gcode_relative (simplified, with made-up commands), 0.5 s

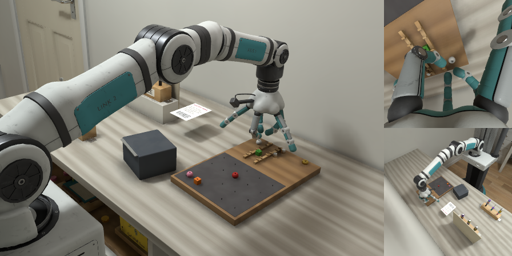R 801 33 55, 0 0 -100, 99 17 1, 22, tips 0 -19 132, 112 -37 129, 11 15 133, -11 15 133, -112 -36 129. Base. Camera -111 -565 622, 64 62 -46, 71 -70 3

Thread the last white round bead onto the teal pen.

G91 G1 X4.2 Y6.8 Z-27.6 A-0.1 B0.2 C0.0 S21.8
